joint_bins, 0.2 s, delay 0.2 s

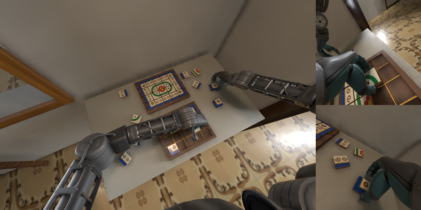R joints 74 82 -109 94 49 -26 52, 507 -525 45, 1 0 -100, 99 -17 1, 58, tips 15 10 125, 24 83 126, 6 83 125, -10 40 66. L joints 55 -8 -92 83 54 -57 8, 294 -266 54, -7 8 -99, -9 99 9, 46, tips 15 -15 124, 24 -76 125, 7 -76 125, -10 -41 57. Torso joints 373. Base. Head -19 67. Camera 215 -19 733, 37 -13 -92, -33 -95 0

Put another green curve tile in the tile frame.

128 128 128 128 128 128 128 156 128 128 128 128 128 128 128 128 128 128 128 128 128 128 128 128 128 128 128 83 128 128 128 128 128 128 128 128 128 128 128 128 128 128 128 128 128 128
